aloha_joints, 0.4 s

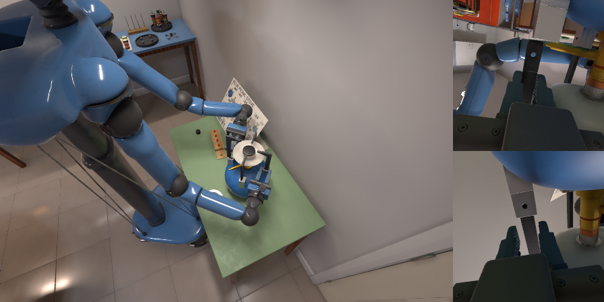R joints 44 7 77 88 -88 85, 523 -337 219, 72 69 -3, -69 72 0, 29. L joints -25 35 48 76 -109 79, 422 -171 258, -71 -68 -19, 70 -72 0, 19. Torso joints 705. Base. Camera 196 -726 1046, 21 56 -80, 91 -40 -4
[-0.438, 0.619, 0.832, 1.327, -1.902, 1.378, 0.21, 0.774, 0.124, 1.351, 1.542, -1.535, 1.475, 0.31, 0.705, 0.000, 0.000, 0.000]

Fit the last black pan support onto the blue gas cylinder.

[-0.447, 0.666, 0.723, 1.308, -1.876, 1.317, 0.11, 0.774, 0.124, 1.351, 1.542, -1.535, 1.475, 0.31, 0.705, 0.000, 0.000, 0.000]
